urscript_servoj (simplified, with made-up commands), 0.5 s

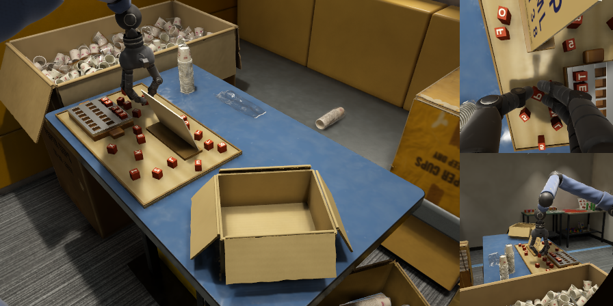R joints -33 123 18 101 -70 20 -9, 656 -651 825, -5 -7 -100, -62 78 -2, 10, tips 0 -17 176, 15 10 176, -15 21 178. Torso joints 485. Base. Camera -432 -1117 1492, 77 13 -62, 16 -99 0
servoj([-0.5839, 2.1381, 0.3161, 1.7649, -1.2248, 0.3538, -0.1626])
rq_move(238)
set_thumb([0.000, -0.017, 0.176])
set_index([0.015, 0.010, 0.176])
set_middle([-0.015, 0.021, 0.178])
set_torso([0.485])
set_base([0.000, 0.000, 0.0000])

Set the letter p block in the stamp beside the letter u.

servoj([-0.5605, 2.1205, 0.3847, 1.8457, -1.2289, 0.3481, 0.6116])
rq_move(255)
set_thumb([0.000, -0.010, 0.173])
set_middle([-0.015, 0.010, 0.175])
set_base([0.000, 0.000, 0.0001])
